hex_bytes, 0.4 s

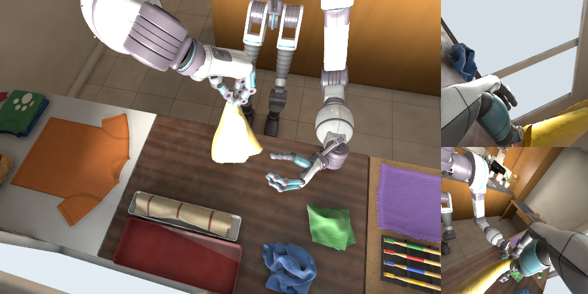R -4 535 402, 7 100 -4, 97 -6 22, 0, tips 20 53 153, 31 66 156, 6 61 155. L 124 867 356, -95 -23 20, 21 2 98, 50, tips 22 -22 153, 30 -93 155, 6 -93 154. Base. Camera 1812, -6 89 45, 100 7 0

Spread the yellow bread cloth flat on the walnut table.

7F081D753763805AF4FFF80080080080080080080080080082A8608998DA8E381E940800800800800800800800800800800800800
